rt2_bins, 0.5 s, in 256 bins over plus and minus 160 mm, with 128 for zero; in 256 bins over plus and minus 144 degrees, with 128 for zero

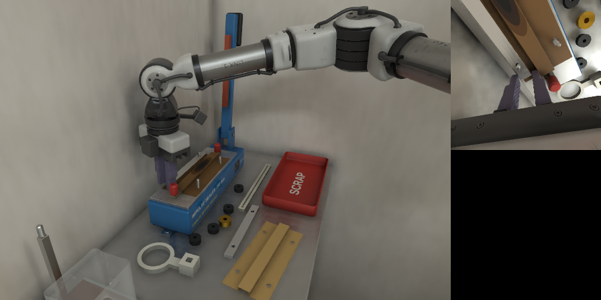R 831 99 88, 3 1 -100, -100 -3 -3, 22. Base. Camera 345 405 428, 64 -64 -43, -71 -71 0

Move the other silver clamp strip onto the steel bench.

0 132 114 127 128 129 143 211 128 128 128
